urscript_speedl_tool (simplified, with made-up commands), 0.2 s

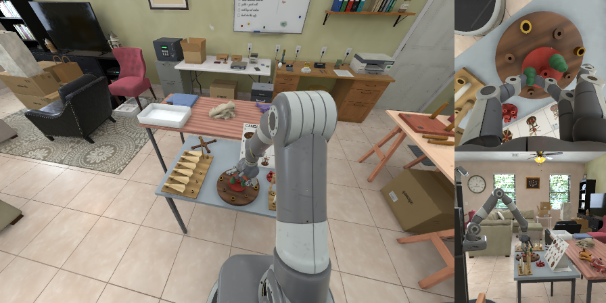R 97 756 538, -9 99 8, -70 -12 70, 11, tips 0 -18 175, 30 103 174, 0 17 177, -30 100 174. Base. Head 1 44. Camera 862, 0 70 72, 100 0 0

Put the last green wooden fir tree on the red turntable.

speedl(in_tool([0.009, 0.011, -0.005, 0.18, -0.03, 0.17]), a=5)
rq_move(255)
set_thumb([0.000, 0.000, 0.000])
set_index([0.000, 0.000, 0.000])
set_middle([0.000, 0.000, 0.000])
set_ring([0.000, 0.000, 0.000])
set_base([0.000, 0.000, 0.00])
set_head([0.00, 0.00])
